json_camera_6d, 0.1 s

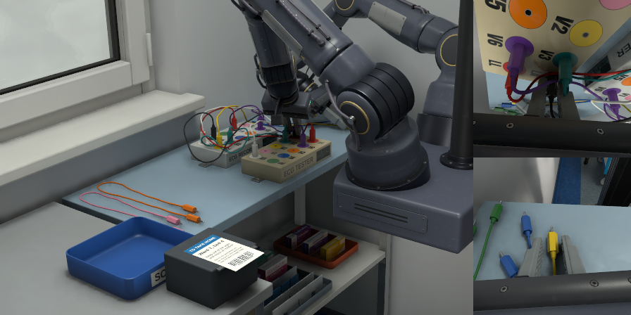R 290 -92 2101, 75 64 -18, -48 33 -81, 25. L 139 -70 1927, 21 58 79, -93 -12 34, 13. Base. Camera 707, -3 -93 -36
{"right": {"position": [0.290, -0.092, 2.101], "rotation": [0.461, -0.690, -0.558, -0.482, 0.334, -0.810], "gripper": 0.025}, "left": {"position": [0.139, -0.070, 1.927], "rotation": [-0.293, 0.805, -0.516, -0.932, -0.119, 0.343], "gripper": 0.013}, "base": [0.000, 0.000, 0.000]}

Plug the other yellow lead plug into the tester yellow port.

{"right": {"position": [0.289, -0.092, 2.101], "rotation": [0.461, -0.690, -0.558, -0.481, 0.334, -0.810], "gripper": 0.000}, "left": {"position": [0.139, -0.057, 1.930], "rotation": [-0.293, 0.795, -0.531, -0.931, -0.111, 0.347], "gripper": 0.000}, "base": [0.000, 0.000, 0.000]}
